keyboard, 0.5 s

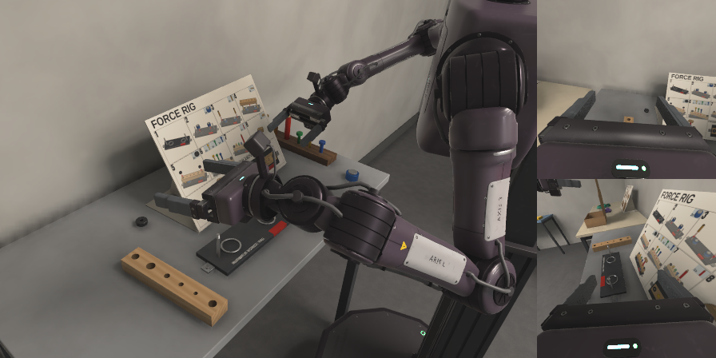R 76 501 973, -65 37 -66, -70 4 71, 110. L -109 367 533, -86 19 47, 48 2 88, 110. Base. Camera 684, 3 55 83, 100 -5 0

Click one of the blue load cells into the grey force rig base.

R> d17 f55 s23 i8 e10 l7
